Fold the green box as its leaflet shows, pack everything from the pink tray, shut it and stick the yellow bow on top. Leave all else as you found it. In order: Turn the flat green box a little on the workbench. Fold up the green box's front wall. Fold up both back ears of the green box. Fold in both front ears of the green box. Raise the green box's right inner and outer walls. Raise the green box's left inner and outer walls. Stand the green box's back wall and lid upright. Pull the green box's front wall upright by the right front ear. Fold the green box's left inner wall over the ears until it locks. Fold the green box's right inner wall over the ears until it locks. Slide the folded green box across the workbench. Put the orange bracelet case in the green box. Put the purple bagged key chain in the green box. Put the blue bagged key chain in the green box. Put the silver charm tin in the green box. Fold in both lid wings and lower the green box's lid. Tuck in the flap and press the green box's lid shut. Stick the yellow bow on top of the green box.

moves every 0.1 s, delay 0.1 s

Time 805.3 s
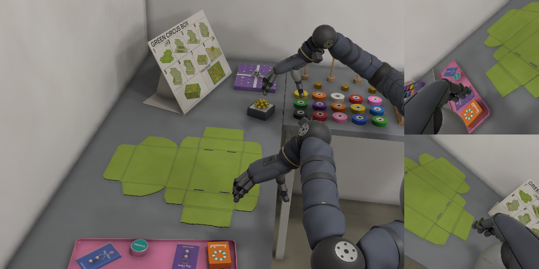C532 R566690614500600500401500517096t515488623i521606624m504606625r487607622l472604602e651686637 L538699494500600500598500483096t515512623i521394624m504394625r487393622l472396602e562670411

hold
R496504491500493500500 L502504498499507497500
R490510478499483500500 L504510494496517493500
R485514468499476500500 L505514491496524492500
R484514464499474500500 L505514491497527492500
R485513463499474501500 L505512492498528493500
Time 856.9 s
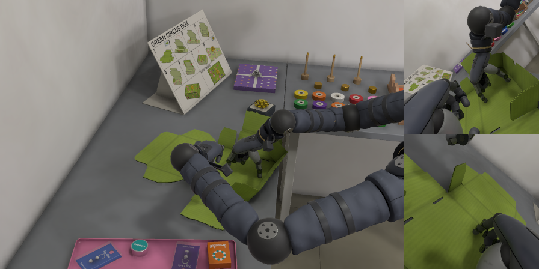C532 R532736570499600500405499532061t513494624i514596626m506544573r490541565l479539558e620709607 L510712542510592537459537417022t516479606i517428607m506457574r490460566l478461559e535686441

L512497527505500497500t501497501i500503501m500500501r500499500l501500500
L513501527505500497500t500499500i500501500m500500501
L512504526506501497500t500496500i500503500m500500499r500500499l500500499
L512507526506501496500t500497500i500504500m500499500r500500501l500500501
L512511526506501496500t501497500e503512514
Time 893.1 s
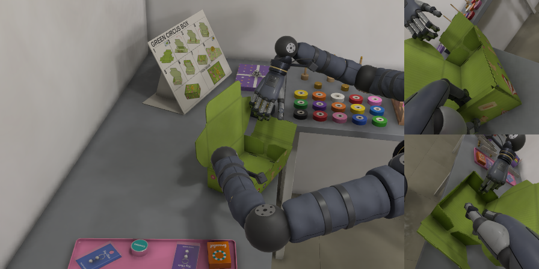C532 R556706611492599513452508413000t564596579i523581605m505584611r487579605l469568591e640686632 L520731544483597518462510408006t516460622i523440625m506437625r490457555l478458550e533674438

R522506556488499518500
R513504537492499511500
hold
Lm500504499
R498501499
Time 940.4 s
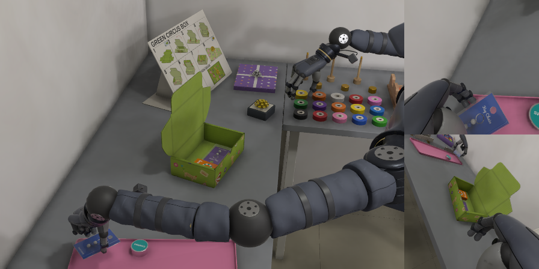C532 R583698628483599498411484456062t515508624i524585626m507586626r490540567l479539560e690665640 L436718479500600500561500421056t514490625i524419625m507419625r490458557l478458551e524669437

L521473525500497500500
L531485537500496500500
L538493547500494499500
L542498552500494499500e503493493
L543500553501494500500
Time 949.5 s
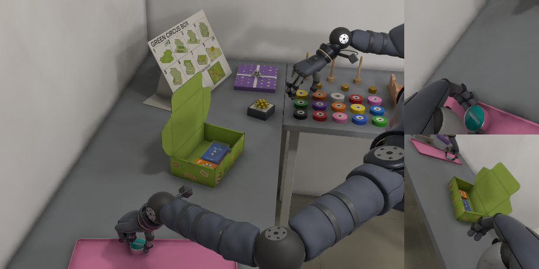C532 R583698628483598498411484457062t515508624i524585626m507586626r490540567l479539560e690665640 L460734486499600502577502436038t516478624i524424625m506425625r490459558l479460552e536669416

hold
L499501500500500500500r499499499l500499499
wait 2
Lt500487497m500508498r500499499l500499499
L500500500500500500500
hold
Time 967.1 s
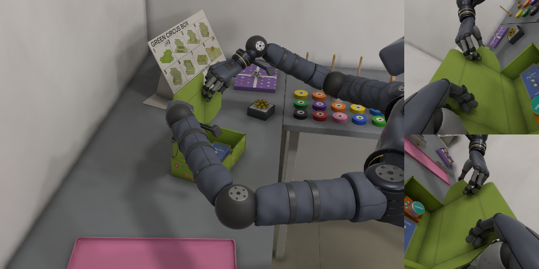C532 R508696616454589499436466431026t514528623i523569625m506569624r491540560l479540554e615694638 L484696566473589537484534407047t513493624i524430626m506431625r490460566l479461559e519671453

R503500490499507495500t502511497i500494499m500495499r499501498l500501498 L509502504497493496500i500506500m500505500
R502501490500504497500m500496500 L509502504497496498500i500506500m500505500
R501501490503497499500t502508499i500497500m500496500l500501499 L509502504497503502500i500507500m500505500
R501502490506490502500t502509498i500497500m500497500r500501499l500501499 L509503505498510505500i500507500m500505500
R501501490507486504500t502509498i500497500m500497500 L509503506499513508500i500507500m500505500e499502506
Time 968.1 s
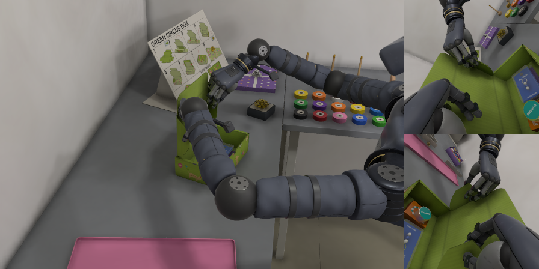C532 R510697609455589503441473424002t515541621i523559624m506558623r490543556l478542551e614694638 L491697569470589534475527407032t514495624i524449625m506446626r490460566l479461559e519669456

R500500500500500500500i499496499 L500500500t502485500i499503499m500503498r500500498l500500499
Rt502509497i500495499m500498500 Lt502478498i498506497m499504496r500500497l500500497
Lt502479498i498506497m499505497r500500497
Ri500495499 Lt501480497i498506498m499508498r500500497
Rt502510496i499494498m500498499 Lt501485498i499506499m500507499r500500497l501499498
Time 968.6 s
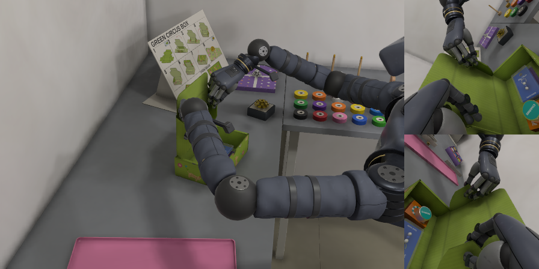C532 R510697609455589503441473424000t515541622i523558624m506555623r490543556l478542551e614694638 L491697569470589534475527407010t516478623i522456622m505452622r490460563l479461557e519669455

Lt500488498i499505499m500506499r500500497l501499498
Rm500497499 Lt500489498m500506499r500500497l501499498
R500500499501498500500i499495499 L501499501500501501500t500487497r500500497l500500498
R500500497502497500500 L501498501500502502500t501486496l500500498
R500500497501497500500t502511496 Lt501485496r500499497l500500498
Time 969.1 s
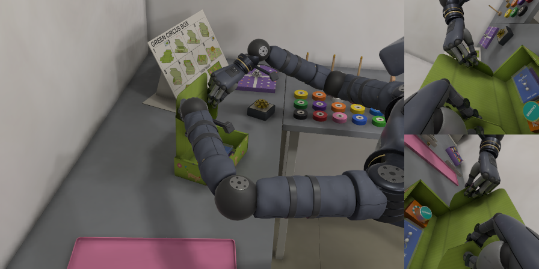C532 R510697609454589503442473423000t515541622i523557624m506555623r490543556l478542551e614694638 L491697569470589534474527407000t516473624i522459622m507457623r490460559l479460554e519669456

L500499501500501501500l500499498
Ri500494498
Lm499504497r500499499
Ri499494498m499497499 L501499500l500499499
hold
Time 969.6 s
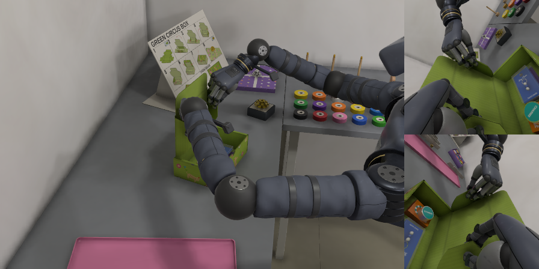C532 R510697608454589503444473422000t515541622i524557625m506555623r490543556l478542551e614694637 L491697569469589535472526408000t516473623i522458623m506458623r490459557l478459551e519670456

Rt502512496 Lr499498499
R500501500501500501500t502511496m500497499 L501500500
R507506496503500505500i500495498m500498499 L508505496503500505500t501487497i499502499
R517512492506500511500t502509497 L516511491506500511500t501488497m499503498
R522516490508500514500 L521515489507500514500
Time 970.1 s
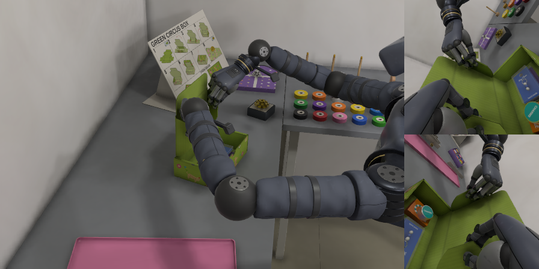C532 R512698607449586505445473421000t515542622i523557625m506554623r490543556l478542551e619697639 L493698568465586537471528408000t516472623i522458623m506458623r490457556l478458551e520670451

R521519489508499515500 L521518490508500515500t501489497i500501499
R519521490508499515500t502508497i499496499 L519520491508500515500m499503499
R518523490508499514500m500498500 L518522491508500515500
R516525490507500514500 L517523492508500514500
R514527491507500515500 L515525494508501514500t504489498
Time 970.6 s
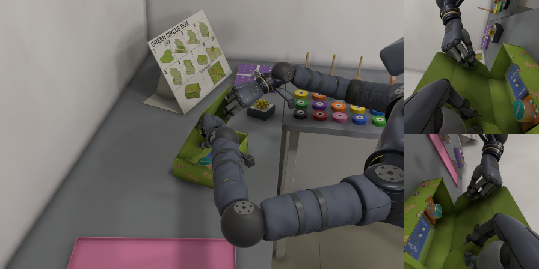C532 R522706602428567517453470417000t514541622i523556625m506555623r490543556l478542551e638706641 L502706563442566548462531413000t514473623i522459622m506458623r490457556l478458550e523682439

R512528493508499515500 L512527495507500514500
R511528494508499513500 L510527496507500513500t507488498i500499501
R507520496505500508500 L506519497504500508500
R502510498502500503500t505509498
L499503501i499502499m499504497
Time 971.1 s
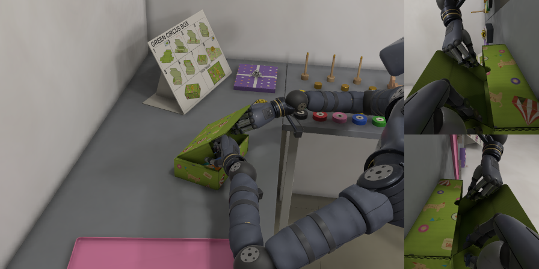C532 R527716600415548523460470414000t514541622i523556625m506555624r490543556l478542551e649713639 L507716561431546555455531417000t514472624i522457623m506457623r490457556l478458550e529701435

L498502501500499499500
hold
Lt506490498i499503499m502503498
Rt503507497
R501503503t501503499i500499499m500499499 L496502497
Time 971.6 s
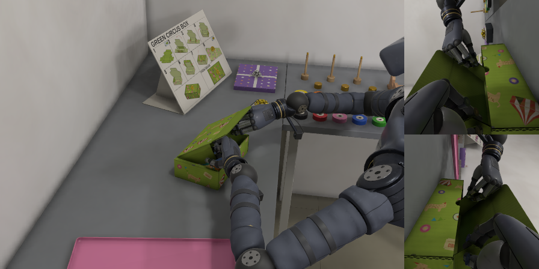C532 R527716600415547523460470413000t514541623i523556625m506555624r490543556l478542551e649713639 L507716561430545555455532417000t515471624i522457623m504457623r490457556l478458550e530702435

R502502506t500499500i500501500m500501500 L494502493m499505497
R503502508t500498500i500502500m500502500 L493501490
R504501508t500496500i500504500m500503500 L493501490m498507496
R511500502t500496500i500505500m500504500 L495501493
R520498495t501491501i500505501m500507501r500499502l500500502
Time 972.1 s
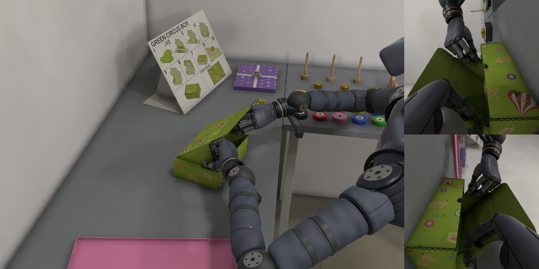C532 R529717602415547523460470413006t514538623i523559624m506558624r490543556l478542551e653710640 L505716557430546555455532416000t515471624i522458622m506455624r490457556l478458551e531700431

R526496500498500497500i500504501m500507501r500498506l500499503
R526495510496500493500t501495501r500499504l501497504 Lt507490497i500501500m498509494
R520493522495499488500m501501499r500499503l501498505
R515490530493499485500m500493497r500498504l500500503e512466510
R507483536491497482500t500503500i500499500m499489496r500499505l500500504e500482506 Lt504494498
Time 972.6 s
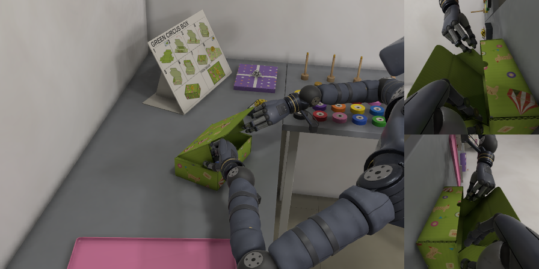C532 R541715606421559519457470415028t515530624i523564625m508583629r490541561l479539556e662697645 L506716558431546556455532417000t518468623i524455624m507451626r490457556l478458551e530700432

R496474538489493478500t501507498i500497499m498479495r500500503l500500502 Li497506497
R486464536487490476500t501510497i500495498m497473494r500501498l501500498 Lt501498500
R481461533487489476500t501511497i499495499m497466494r500500497l501500497 Lt496497499m498512494
R479464522488491477500t500505499i500498500m498476495r500500497 Li498507497m498509495
R475473501490493479500t500504499i500498500m500495499r500500497l500500498 Lt497492498i499503499m499504498
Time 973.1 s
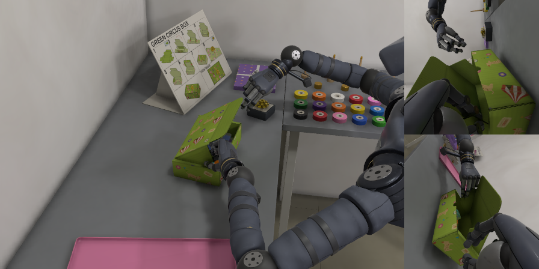C532 R538703621447585496458470414009t516539622i523559624m506568625r490540562l479540556e644695646 L505716557430546555455532416000t519468623i523454624m507453625r490457556l478458551e531700431

R471481483494497483500t499491503i501501501m500501502r500500504l500499504 Lt499496499i499502499m499502499
R468489466498502488500t499495503i501498501m500498502 Lt501500500i499500500m500501500
R467495454500505491500t499496502i500498501e463489487 Lt501502500i500499499m500500499
R466497450501506493500t500502501i500496500m500495500 Lt501504500i500497500m501499499
R474502455501505495500t500504500i500495500m500495500 L504499497t501504500i501494500m500498498
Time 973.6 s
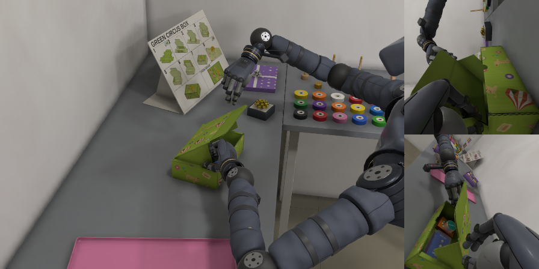C532 R522695607475596486451475416008t515536624i524557625m506562625r491540566l479539560e612687638 L505717557430547554456532416003t518469623i523453624m507450626r490457556l478458551e531700431

R490512468500503497500t500504500i500495500m500495500 L513498492t500508501i501488501m500490499r500501502l500501501
R502515483500502499500t500505500i500496500m500495500 L518496486500500499500t498506501i501486501m500484499r501503503l501503503
R505510494m500495500 L516496481499500498500t497502501i500488501m500487500r500501505l500501504
R502503499500500500500m500495500 L506495475498500496500t497499501r500501503l501502505
R500501499t500502499m500499499 L495493468497499493500t498496501i500497501r500499505l500501506
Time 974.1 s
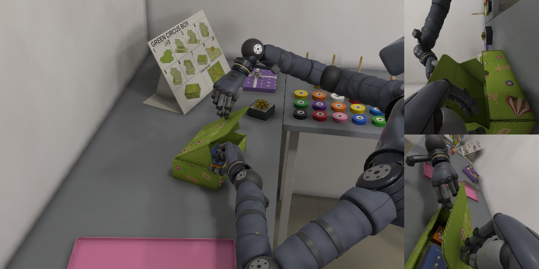C532 R518699595478597488446478419000t515541625i524551625m506555626r491540566l479539560e610689637 L511716551431548554456532416024t517476624i524439625m507436625r490459559l478460553e533699425

R502503498t501507498i499497499m500498499r500500499l500501499 L492484467499496490500t499499500i500495500m499497500r500501505
R507509497t501512496i499494498m500496497r500500497l500500497 L498469475503491487500i500496500r500501505l500500503
R511517495t501505498i499498499m500499499l501500497 L505456484506487485500t500504500i500493500m500494500e505482489
R514524494t501504499r500500497l501500497 L509450489507484483500
R513526494r500500497e516512505 L510446491508482483500t500507500i500493500m500493500
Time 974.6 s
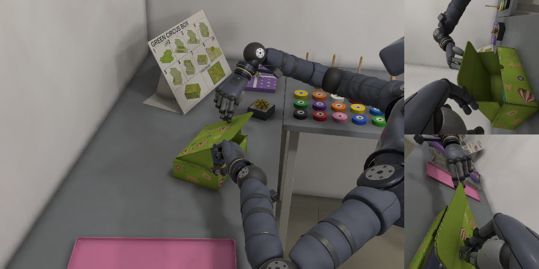C532 R521703593479597488447478418000t515544624i524551625m507553624r491540563l479539557e612691637 L510704537436560548473541413028t515475624i524432625m506431625r490460566l478461559e538686413

R509520496r499501498e513507504 L510445492509482483500
R505513497l500501499 L512457499509484486500t500505500i500496500m500495500
L514481515508487491500
R497495502t501507497i499495499m500497499 L516500527508489496500t500503500i500497500m500497500
R489479507t502511496i499493498m499495498r500501498l500501498 L517506532508490498500
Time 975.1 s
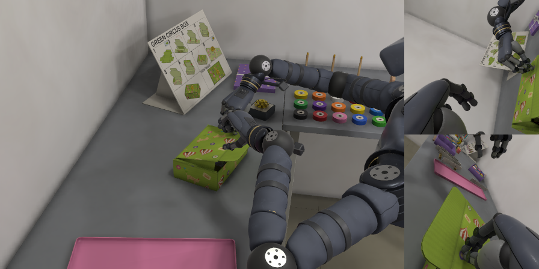C532 R525712591479597488447478418000t514543624i523551625m506553624r490541561l479540555e617695639 L517682536440570540512557418043t515482624i524424625m506423625r490460566l478461559e532682421

R480468510t502512496r500501497 L518506532508490498500t500503500i500497500m500498500
R473468512t502512496l500500498 L518506531508490498500i500498500
R469480515500500501500r500501497l500501498 L517505531508491498500t500503500i500497500m500497500
R469497516501500503500 L517506531508491498500e496517561
R470513516502500504500m500495498r500501498l500501498 L518506531508490498500t500503500i500497500m500497500e500515561
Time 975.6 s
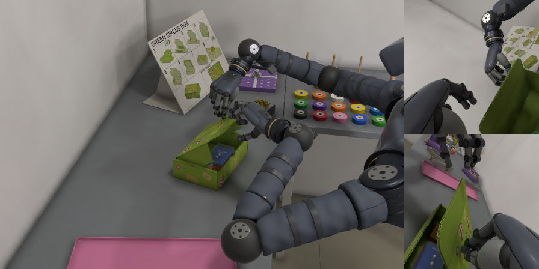C532 R512699598478597487447477418000t515545624i524550626m506552624r490542557l478541552e604687633 L526685555436566539529568433051t515486624i524420625m506420625r490460566l478461559e522696458

R471525515503500505500r500501499 L519505531508490498500e505514560
R472530514504501507500t501504499i499497499m500499500r500501498l500501498 L518505531508491498500t500503500i500497500m500497500e510513557
R472531514507503509500t501502499i499498499r500500501l501500501 L518506531508491498500e513511554
R476532512507504510500t501503499r500499502l501499502 L518506531508491498500t500504500i500497500m500497500e517509552
R486535507506503508500r500499504l501498503 L519505531508490499500t500503500e519508549
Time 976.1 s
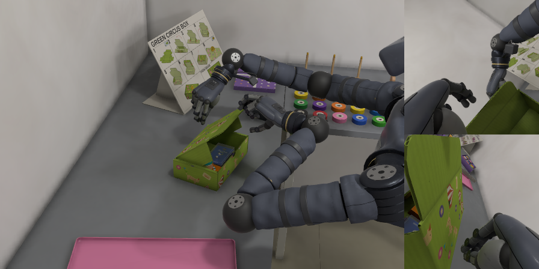C532 R496713606467594496448478418000t515544624i524551626m506553625r490543556l478542551e598692628 L536688571432563537543576450058t515489624i524416625m506416625r490460566l478461559e527703488

R495531503504502505500l500499503 L515504525506492499500e517505538
R499516501 L508502513
Rr500500501l500500501
L500500499501500500500
hold
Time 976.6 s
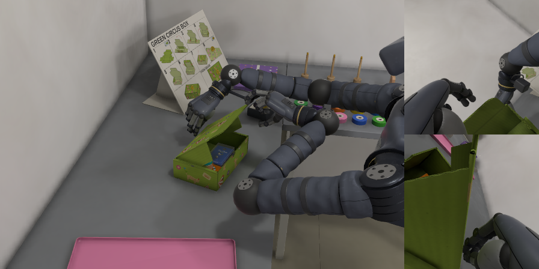C532 R494723607461592501447478418000t515544624i524551625m506553625r490542560l478541554e600697627 L541689580430561535548578460062t515492624i524415625m506415625r490460566l478461559e532704498

hold
L500500500
hold
Lt513494501i500491499m500497501r500500501
R500500500 Lt540473496i501476495m500484502r500501513l501501504
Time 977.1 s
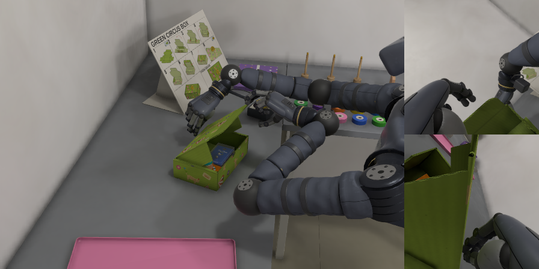C532 R494723607461592501447478418000t515544624i524551625m506553625r490542560l478541554e600697627 L541689580429561536548578461062t515492624i524415625m506415625r490460566l478461559e532704498

Lt554448480i502459485m499462497r497477546l498495526
Lt542430462i502453475m498444483r493427549l489462544
Lt504427453i502466478m498453480r493396516l484425528
Lt487450465m499470481r495415487l485426505
Lt484475483i500494493m499488489l487454486
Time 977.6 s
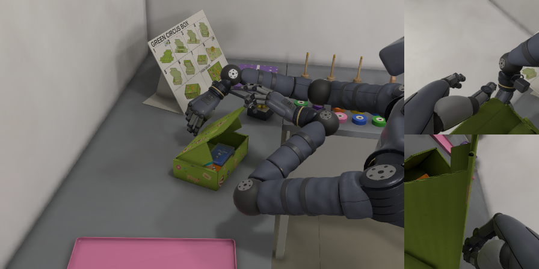C532 R494723607461592501447478418000t515544624i524551625m506553625r490542560l478541554e600697627 L541689580430561536548578461039t570412585i527360601m505355610r483377615l468410604e532704498

Lt495493494i500498497m500495494
Lt496497500m500499499r500498497l498493493
Lm500501500r500499498l499495495e494485500
Ll499496496e488469500
Lt501501500m500498497e486461500
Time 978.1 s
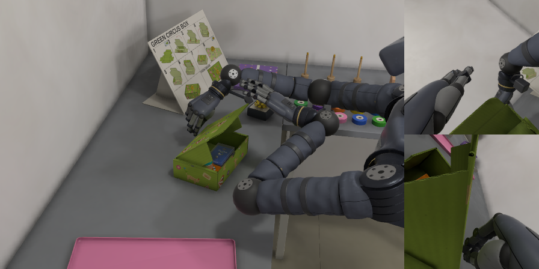C532 R494723607461592501447478418000t515544624i524551625m506553625r490542560l478541554e600697627 L541689580430561536548578461029t557397575i527357597m504349605r482356598l461379587e531702498

Lt501500500e489460501
Lt500500499e492459502
Le495458503
Lt499499500e497461502
Le499465503
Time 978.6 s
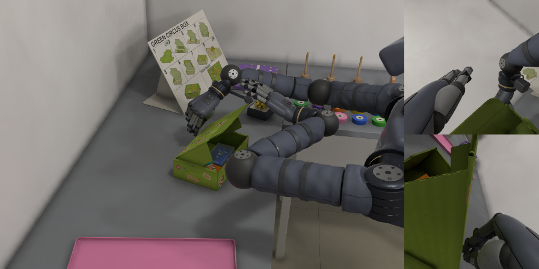C532 R494723607461592501447478418000t515544624i524551625m506553625r490542560l478541554e600697627 L540689580429561536548579461030t556396574i527357597m504347602r482355597l460377585e526677499

hold
hold
hold
hold
hold
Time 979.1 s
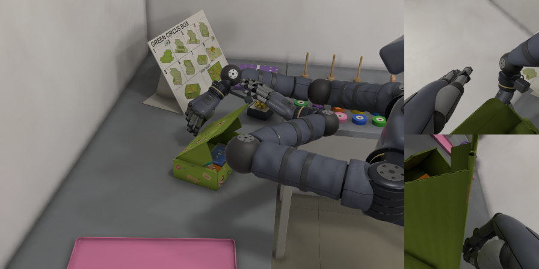C532 R494723607461592501447478418000t515544624i524551625m506553625r490542560l478541554e600696627 L541689580430561536548578461029t556396574i527357597m504347602r482355597l460377585e526672500

R500499501 L500500501
R499500504 L498500503500501500500 B498500503
R498500506500501500500 L497500505 B495500507
R497499507 L496499506500501500500 B492500511
R496498509500501500500e499498499 L495499507500501500500e500496499 B490500514
R496499513500502500500 L494500510500502500500 B488500517
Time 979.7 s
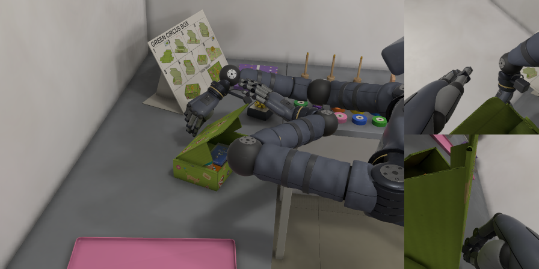C532 R492723606461592500448478417000t515544624i524551625m506553625r490542560l478541554e598695624 L540689579429561535548578461029t556396574i527357597m504347602r482355597l460377585e529672495

R496501518500503500500 L494500514500503500500 B486500519
R496500521500503500500 L494499516500503500500 B485500520
R498499523500503500500 L495499517500503500500 B485500520
R499499524500503500500 L496499518500504500500 B485500520
R500501525500504500500 L496500518500504500500 B486500519
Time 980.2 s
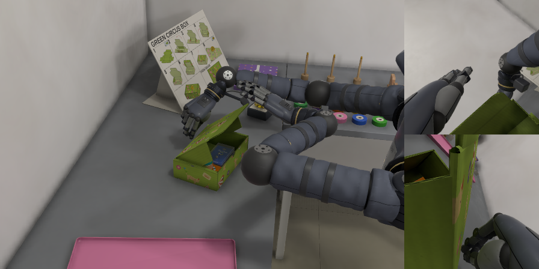C532 R490722602461592499450478416000t515544624i524551625m506553625r490542560l478541554e596693617 L538689576429562533549578462029t556396574i527357597m504347602r482355597l460377585e537671485

R501500524500504500500 L497500518501504500500 B487500518
R502499522500504500500 L499500517501504500500e502499506 B489500516
R503500520501503500500 L501500515500503500500e503497508 B491500513
R504501518501503500500 L502500512500503500500e502498506 B494500508
R506501516500502500500 L503501511e502500506 B497500504
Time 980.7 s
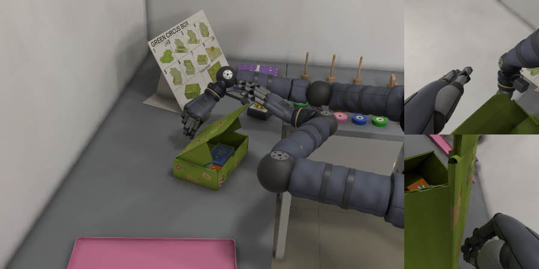C532 R491723603461592500450478416000t515544624i524551625m506553625r490542560l478541554e597692615 L539689576429562534549578461029t556396574i527357597m504347602r482355597l460377585e545671481

R506500512500502500500 L503500509500502500500
R505501508 L504500506500502500500
R504500506500501500500 L503499503
R503499503 L502499502
L501500501
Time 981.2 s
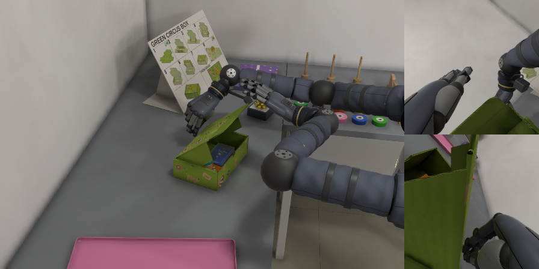C532 R494723607461592500448478418000t515544624i524551625m506553625r490542560l478541554e599693617 L541689579430562536548578460029t556396574i527357597m504347602r482355597l460377585e546671482

hold
hold
hold
R502500497 L493519502505500509500
R504501494500501500500 L487539504509500518500e503528505
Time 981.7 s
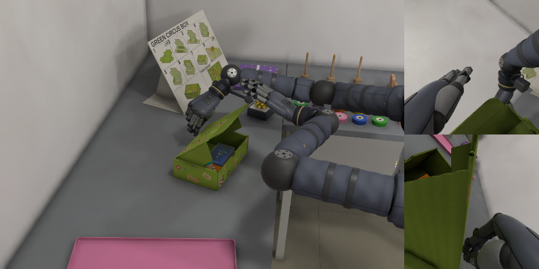C532 R494723607461592500448478418000t515544624i524551625m506553625r490542560l478541554e600693617 L540689580429560536547579461029t556396574i527357597m504347602r482355597l460377585e546671482

R503502495 L484550505511501522500e506542506
L485547504511501521500e509552503
L490536503507501515500e510549500
L494523503504500509500e509536498
L497516502503500507500e509529499
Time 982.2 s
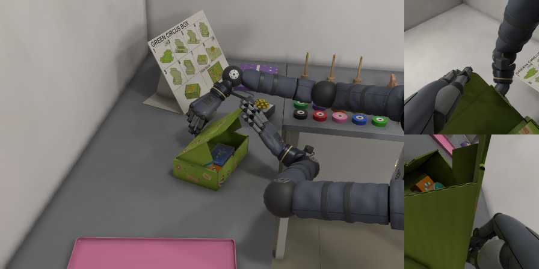C532 R495723606461592501447478418000t515544624i524551625m506553625r490542560l478541554e601694619 L532711583414526544517596476029t556396574i527357597m504347602r482355597l460377585e550696484

L498516501504500507500e509527498
L497516501503500505500e509525497
L496516501e509523496
L496517501499500498500i501502503e508520494
L496519501497500494500r500501502e505513495
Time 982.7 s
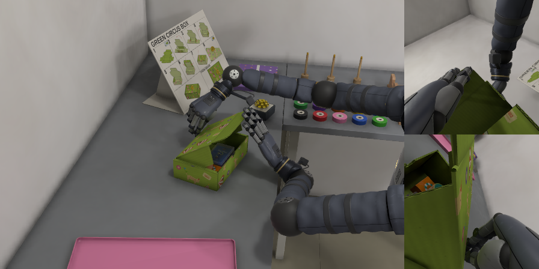C532 R495723606461592501447478418000t515544624i524551625m506553625r490542560l478541554e601694619 L532718583413517546509598480033t556396574i526352590m504344599r482353594l460377585e555709482

L495520501495499491500i501504506e503508496
L493520501493499490500i501507509
R501501499 L490520502493499489500i501509511m500507508r501507509
L488518502493499488500i501511514m500508511r501509512
L487516502i502511514m500510513r501510513
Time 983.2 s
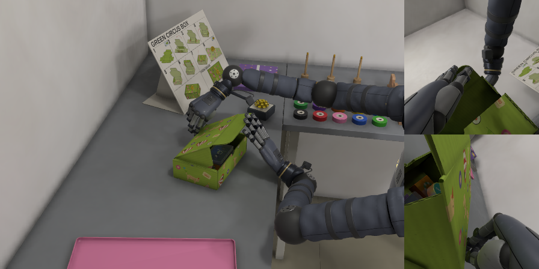C532 R494722607460592502446478419000t515544624i523552626m506553625r490542560l478541554e601694618 L534723583414525546515596477037t556396574i526349585m504341594r482348588l460377585e556712481

Li502512515m500510513r501510512
Li501509511m500507507r500507507
Li499510510m500504504
Rt500503498 Li499509509m500504503r500502502
Li498506506m500501501r500501501
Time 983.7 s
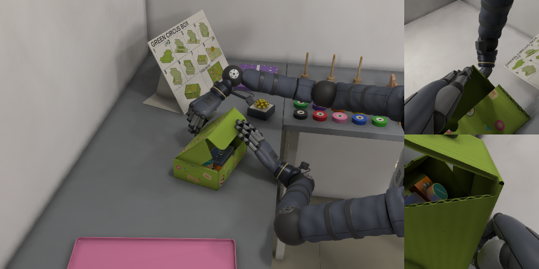C532 R495723606461592501447478418000t515544624i524551625m506553625r490542560l478541554e601694619 L531727583416532544521594473025t556396574i528361601m504351607r483360602l460377585e556712481

Lr500497497
Li498503503r500496495
Rt501504499 L498501498497499496500i498503504m500497497r500496495
L502506493491500493500i498503503m500496496
L505509489487500489500
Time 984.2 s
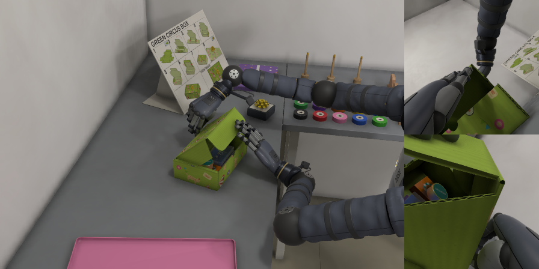C532 R495723606461592501447478418000t514543624i524551625m506552625r490542560l478541554e601694619 L532728583417535543524592471027t556396574i528359601m504350605r483356598l460377585e556712480

L506507490489500487500i498502502m500498498e493494490
Rt501504499 L505503493491500485500i498501501e494493493
L506503495491499483500i497502502m500500499e495494495
L506504495491499482500m500501500e496495497
L506502495491499483500m500502503e496494498
